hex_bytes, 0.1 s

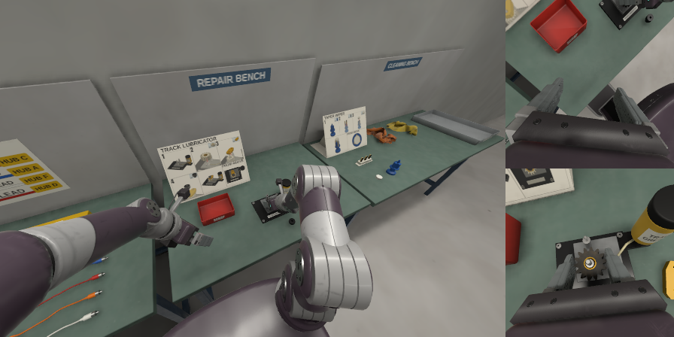R 91 688 516, -27 76 59, 91 0 42, 56. L -179 510 259, 24 92 31, 87 -6 -50, 94. Base. Camera 735, 0 67 74, 100 0 0

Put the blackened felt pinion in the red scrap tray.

7FF804800800800800823800800800800800800000800800800
